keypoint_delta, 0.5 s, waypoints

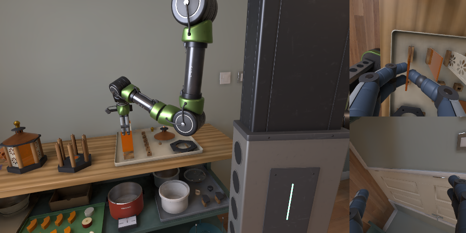R 551 241 1068, 9 54 84, 6 -84 53, 126, tips 0 -75 146, 12 74 147, -12 74 147. L -253 335 889, 2 100 -7, -26 8 96, 0, tips 0 8 145, 12 -8 146, -12 -7 147. Base. Camera 487, -1 29 96, 100 3 0

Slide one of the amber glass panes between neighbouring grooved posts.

R500500500i500500500m500500500 L438398473488499503484500502t500494497i500506497m500506498 B500500500
